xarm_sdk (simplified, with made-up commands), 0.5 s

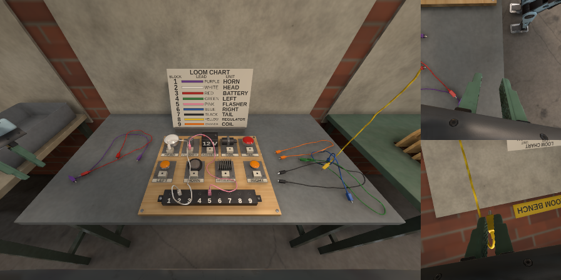R 500 -459 649, 89 25 -39, -27 96 0, 11. L 389 468 233, -7 -29 -95, -96 26 -1, 28. Base. Head 0 45. Camera 183 0 543, 71 0 -70, 0 -100 0
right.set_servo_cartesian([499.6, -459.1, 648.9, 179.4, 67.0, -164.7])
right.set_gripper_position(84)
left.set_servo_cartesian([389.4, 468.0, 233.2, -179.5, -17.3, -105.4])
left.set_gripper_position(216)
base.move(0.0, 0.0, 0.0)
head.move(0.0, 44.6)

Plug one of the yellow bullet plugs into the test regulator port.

right.set_servo_cartesian([480.8, -463.9, 749.1, 179.2, 71.6, -151.9])
right.set_gripper_position(3)
left.set_servo_cartesian([389.3, 468.4, 233.0, -179.5, -17.3, -105.4])
